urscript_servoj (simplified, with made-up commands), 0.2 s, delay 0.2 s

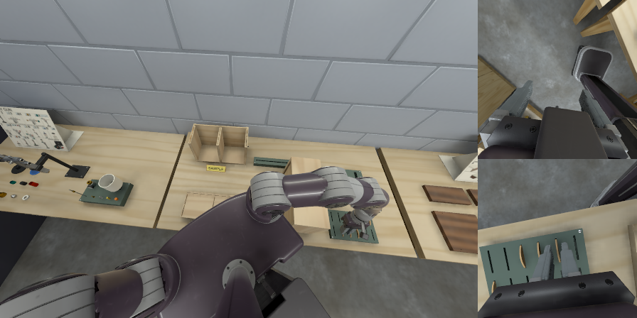R joints 122 79 26 42 -31 40 -55, -247 -542 834, -26 22 -94, 65 76 0, 18. L joints 81 8 36 118 0 18 -81, 103 462 1080, 0 0 -100, 1 -100 0, 94. Torso joints 879. Base. Head -34 60. Camera -7 -38 1738, 41 -28 -87, -57 -82 0
right: servoj([2.1240, 1.3843, 0.4599, 0.7340, -0.5495, 0.6965, -0.9677])
right: rq_move(205)
left: servoj([1.4126, 0.1471, 0.6222, 2.0521, 0.0052, 0.3191, -1.4112])
left: rq_move(0)
set_torso([0.879])
set_base([0.000, 0.000, 0.0000])
set_head([-0.6009, 1.0496])

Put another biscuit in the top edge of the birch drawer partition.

right: servoj([2.1227, 1.4560, 0.4253, 0.6874, -0.5397, 0.7076, -0.9795])
left: servoj([1.4126, 0.1479, 0.6222, 2.0514, 0.0054, 0.3191, -1.4115])
set_base([0.000, 0.000, -0.0001])
